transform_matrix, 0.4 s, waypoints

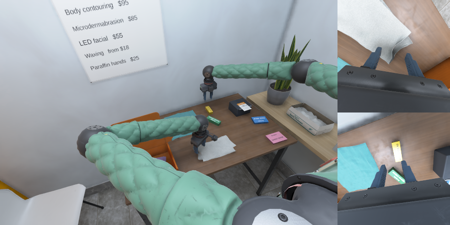R 944 -222 140, 0 0 -100, -14 -99 0, 39. L 622 37 59, 0 0 -100, -39 92 0, 61. Base. Camera 100 354 856, 74 -22 -64, -38 -92 -12
right matrix: 0.991 -0.137 -0.004 0.944 -0.136 -0.991 0.003 -0.222 -0.004 -0.003 -1.000 0.140; gripper: 0.039
left matrix: -0.923 -0.386 0.000 0.622 -0.386 0.923 -0.004 0.037 0.002 -0.004 -1.000 0.059; gripper: 0.061
base: 0.000 0.000 0.000

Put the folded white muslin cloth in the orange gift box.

right matrix: 0.991 -0.136 -0.004 0.943 -0.136 -0.991 0.004 -0.222 -0.004 -0.004 -1.000 0.140
left matrix: -0.997 0.082 0.002 0.623 0.082 0.997 0.001 0.036 -0.002 0.002 -1.000 0.050
